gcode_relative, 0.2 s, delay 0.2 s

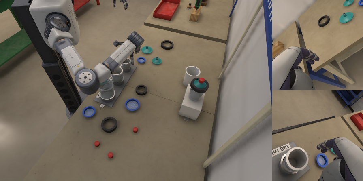R 457 -230 1025, 0 0 -100, 9 100 0, 96, tips 15 -10 124, 24 104 125, 7 104 125, -10 40 66, -21 39 60. L 451 330 1092, 0 0 -100, -84 55 0, 88, tips 15 5 124, 24 -98 126, 6 -98 125, -10 -40 66, -22 -39 59. Base. Camera 342 -1063 1731, 10 62 -78, 99 -17 -1

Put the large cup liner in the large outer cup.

T1 G91 G1 X41.0 Y-21.0 Z5.3 A0.1 B-0.3 C-12.6 S96.0
T2 G91 G1 X0.0 Y0.0 Z0.0 A0.0 B0.0 C0.0 S87.5
